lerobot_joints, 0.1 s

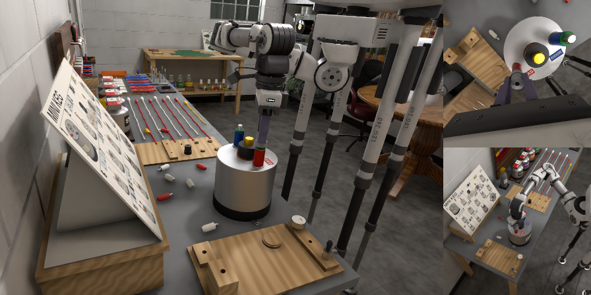R joints 51 102 -78 124 106 -93 114, 617 87 246, 0 0 -100, -64 -77 0, 24. Torso joints 656. Base. Camera 1104 533 518, -57 -70 -43, -80 60 7
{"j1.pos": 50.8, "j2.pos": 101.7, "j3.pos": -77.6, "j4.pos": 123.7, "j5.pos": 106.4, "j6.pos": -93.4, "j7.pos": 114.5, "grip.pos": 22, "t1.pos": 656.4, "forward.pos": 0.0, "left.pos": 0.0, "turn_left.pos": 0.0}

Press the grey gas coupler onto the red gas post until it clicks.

{"j1.pos": 50.7, "j2.pos": 101.3, "j3.pos": -78.3, "j4.pos": 123.8, "j5.pos": 105.8, "j6.pos": -93.2, "j7.pos": 114.6, "grip.pos": 14, "t1.pos": 656.4, "forward.pos": -0.1, "left.pos": 0.1, "turn_left.pos": 0.0}
